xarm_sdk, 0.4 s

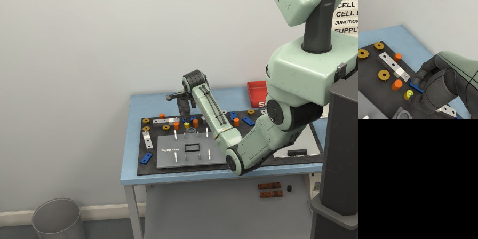R 714 -209 66, 0 0 -100, 84 -55 0, 24, tips 20 35 149, 31 78 150, 8 78 150, -13 48 80. Base. Camera -502 911 1222, 61 -54 -58, -70 -71 -8
arm.set_servo_cartesian([714.2, -208.7, 66.4, 180.0, 0.1, 56.9])
arm.set_gripper_position(176)
arm.move_thumb(19.7, 34.8, 148.7)
arm.move_index(30.5, 77.7, 149.7)
arm.move_middle(8.3, 77.9, 149.9)
arm.move_ring(-13.4, 48.1, 79.9)
base.move(0.0, 0.0, 0.0)

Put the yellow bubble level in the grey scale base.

arm.set_servo_cartesian([714.3, -208.6, 35.7, 180.1, -0.4, 56.9])
arm.set_gripper_position(178)
arm.move_thumb(19.7, 33.8, 148.9)
arm.move_index(31.3, 77.9, 150.2)
arm.move_middle(8.2, 77.8, 150.0)
arm.move_ring(-13.4, 48.1, 79.3)
